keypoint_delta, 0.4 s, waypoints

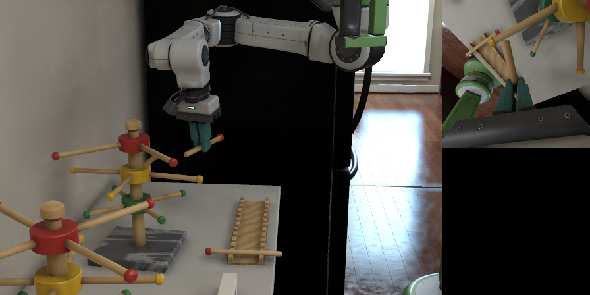R -49 414 1453, 9 98 18, -89 0 46, 11. Base. Camera 671, 0 28 96, 100 1 0

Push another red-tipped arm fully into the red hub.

R449473525503500485534500489 B500500500
